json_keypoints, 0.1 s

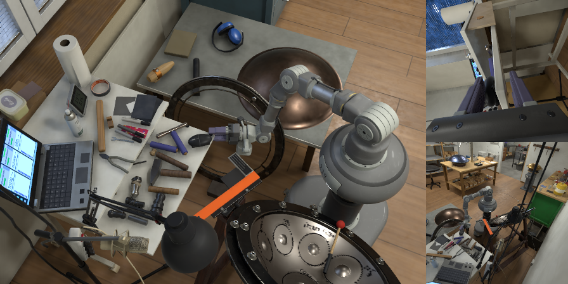R 481 -414 646, 94 -35 0, 0 0 -100, 46. Camera 829 650 2384, -17 -50 -85, -93 36 -3
{"arm": {"points": [368.4, -371.1, 646.1, 480.5, -413.7, 679.1, 480.6, -413.6, 613.1]}}

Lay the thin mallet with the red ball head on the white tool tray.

{"arm": {"points": [360.7, -367.8, 646.0, 472.9, -410.4, 678.8, 472.9, -410.1, 612.7]}}
